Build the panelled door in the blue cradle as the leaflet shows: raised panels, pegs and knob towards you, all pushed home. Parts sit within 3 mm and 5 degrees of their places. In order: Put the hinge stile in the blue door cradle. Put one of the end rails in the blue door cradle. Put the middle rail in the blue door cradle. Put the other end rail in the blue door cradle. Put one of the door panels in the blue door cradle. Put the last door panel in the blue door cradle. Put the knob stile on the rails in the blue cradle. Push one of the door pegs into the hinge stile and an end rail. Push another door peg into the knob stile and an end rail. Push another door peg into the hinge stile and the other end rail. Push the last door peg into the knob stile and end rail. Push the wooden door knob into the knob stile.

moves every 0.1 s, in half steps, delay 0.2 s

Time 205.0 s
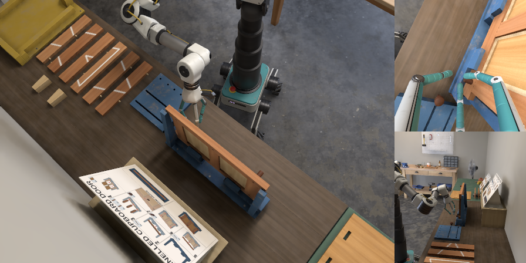C568 R473837394498592461430471435028t500470703i514508700m486508699e419778494

Rt500493501
Rt500493501
Rt500493500
R493490509498504498500t500486500
R477478522497512496500t500487500
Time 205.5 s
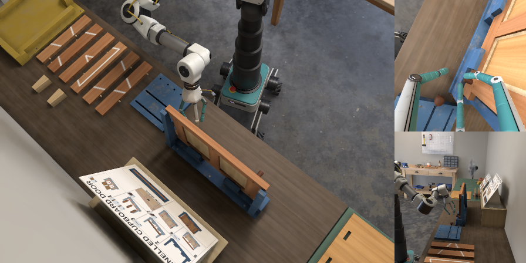C568 R473837394498592461430471435035t500459705i514508700m486508699e419778494

R453464538497520494500t500488499e465478548
R433454547497528492500t500490499e455470564
R414458544497532492500t500491498e453466572
R398472532496534490500t500491498e459468573
R384492512494534491500t500491498e464470568
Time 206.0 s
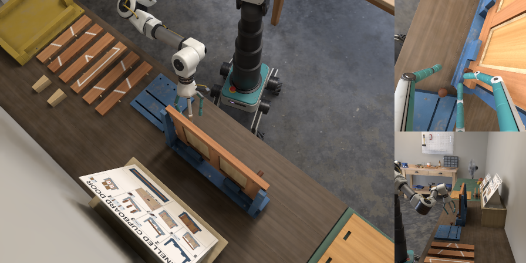C568 R466832398497591459423472443048t500440704i514508700m486508699e414775501

R371512494494534491500t500491498
R370528482495530493500t500491498
R375538475495526493500t500494498
R402546479497520494500
R442550489
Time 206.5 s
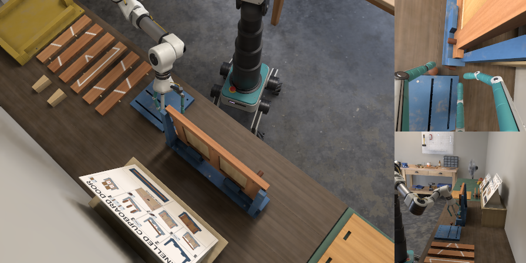C568 R438833400492590457409477467059t500424700i514508700m486508699e407770515

R477540496498506500500
R496524501
hold
R502500500
hold
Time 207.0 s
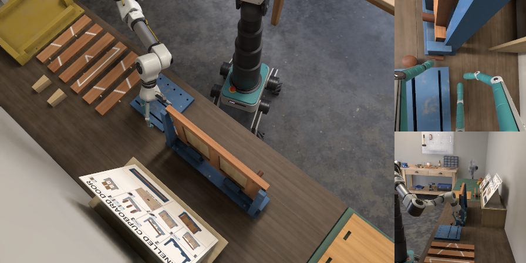C568 R427841398491590457406478474060t500422699i514508700m486508699e408772517

hold
R506514499
R508532497
R512552496e511516494
R511560494500500500500
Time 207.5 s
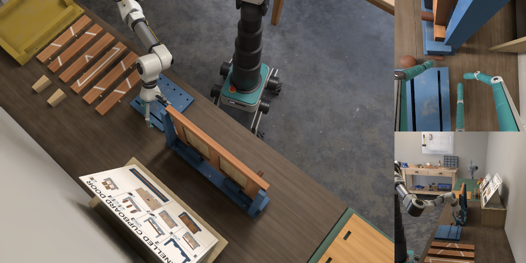C568 R427842398491590457406478474060t500422699i514508700m486508699e408772516

R511556494
R509544494
R507528493500500500500
R507516493
hold
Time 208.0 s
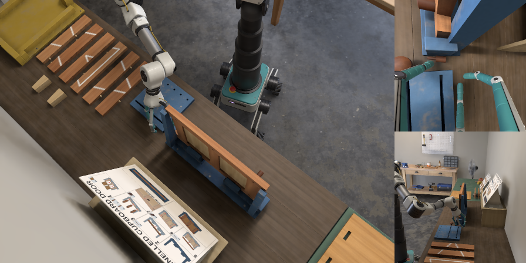C568 R429854396491590457406478474060t500422699i514508700m486508699e412777514

R504500497
hold
hold
hold
hold
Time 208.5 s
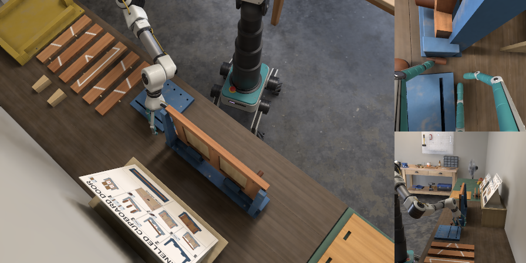C568 R430856395491590457406478474060t500422699i514508700m486508699e412778513

hold
R497496496
R493496491
R487496484
R485498480
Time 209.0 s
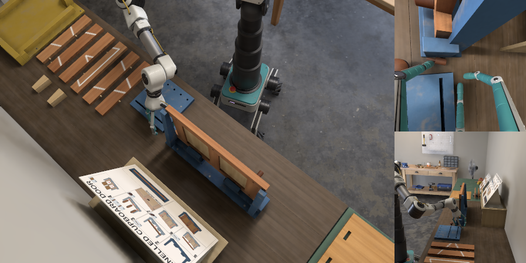C568 R429856395491590457406478474060t500422699i514508700m486508699e412778513

R482498477
R480498475500500500500
R480496477
R480498479
R480498479
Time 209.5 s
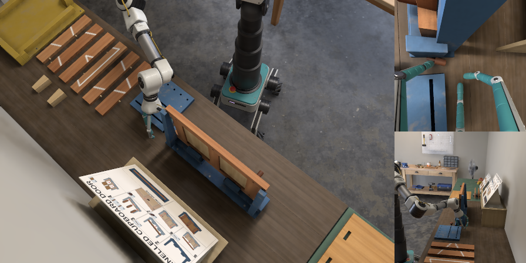C568 R425856390491590457406479474060t500422699i514508700m486508699e413778509

R482496478
R482496478
R482496478
R485498482
R490498485
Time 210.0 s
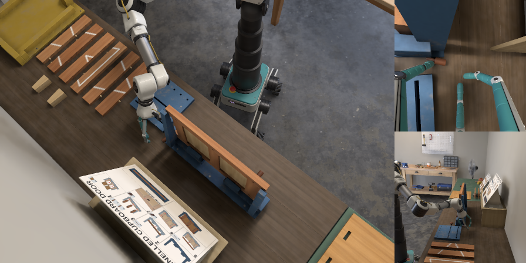C568 R421856385491590457406479474060t500422699i514508700m486508699e414777505

hold
R498494498
R499484508
R497468517e482480515
R494442523
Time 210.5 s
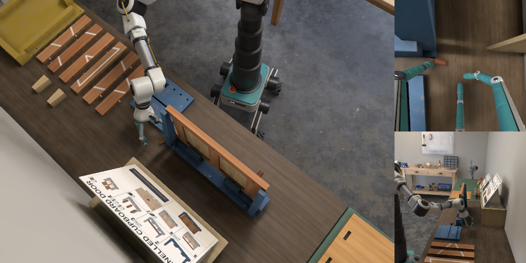C568 R419856383492590457406479474060t500422699i514508700m486508699e414777504

R492422524
R495436517
hold
hold
hold
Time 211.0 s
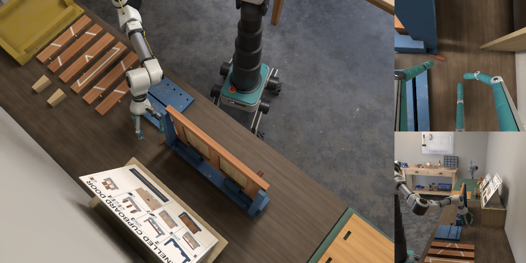C568 R417844386491590457406478474060t500422699i514508700m486508699e410771508

R502496502
hold
Rt500514502i506503500m494503500
hold
Rt500514501
Rt500514501i501501500
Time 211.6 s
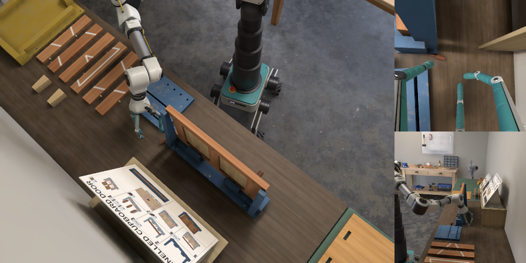C568 R417844387491590457406479474059t500430701i517509700m484509700e410771508

Rt500514500
Rt500514500
Rt500514499
Rt500512500
Rt500510500
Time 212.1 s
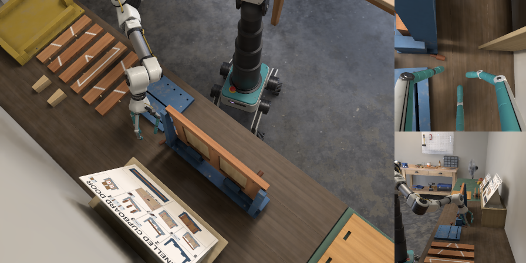C568 R417844387491590457406479474048t500453701i519511700m481511700e410771508

Rt500509500
Rt500509500
Rt500509500
Rt500509500
Rt500509499
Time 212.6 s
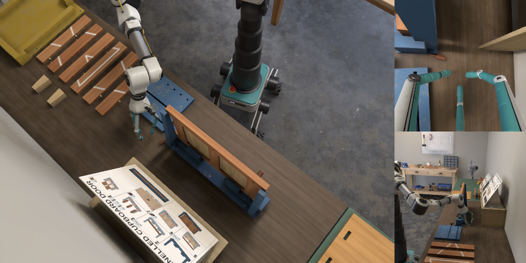C568 R417844387491590457406479474037t500469701i519511700m481511700e410771508

R502496502500498500500t500505499
R502494500503484506500t500505499
R502490500506468511500t500504500
R504486497509446519500
R504482497512428522500t500504500
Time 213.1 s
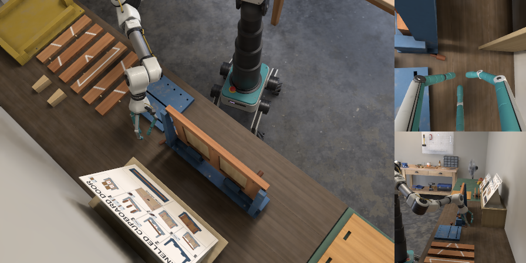C568 R417844386492590457408477469029t500481700i519511700m481511700e409770508

R504478497512418524500t500504499
R504480497512414524500t500505499e486458478
R504480497512412522500
R504480497510412523500
R504478497507410521500
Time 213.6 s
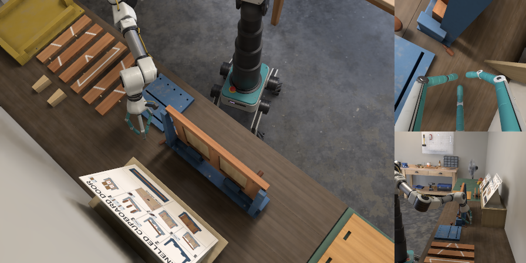C568 R417841386498592462437469429025t500487699i519511700m481511700e407765505

R506480499505410519500
R506480497503410518500
R506482497503410518500
R506482497501408518500
R510486496499408516500
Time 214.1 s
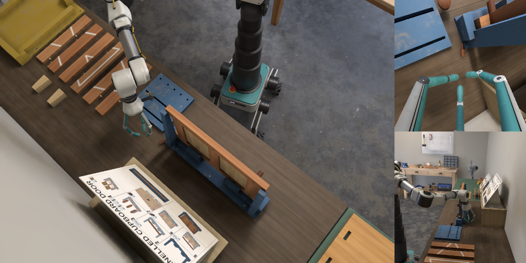C568 R418838386507595468499468405024t500489699i519511700m481511700e406758500

R511488494496408515500e504478473
R515492494496408513500e507484470
R517492491494408511500e511488468
R521498491494410511500e515496465
R522500488491410509500e516496463
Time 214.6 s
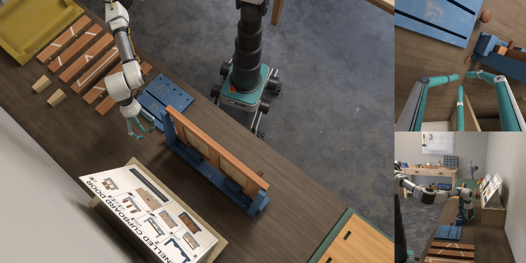C568 R421835385517596476567471432024t500489699i519511700m481511700e407754494

R527506490491410509500
R528506487489410508500
R532510487487408506500
R536514484483400505500
R538520484480396503500
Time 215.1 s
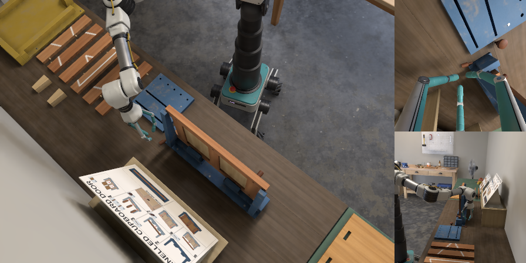C568 R425836383524596483595473484024t500489699i519511700m481511700e410753487

R534524485482408503500
R527528490486430502500
R515532496492458501500
R508534499496480501500e518510483
R504524501
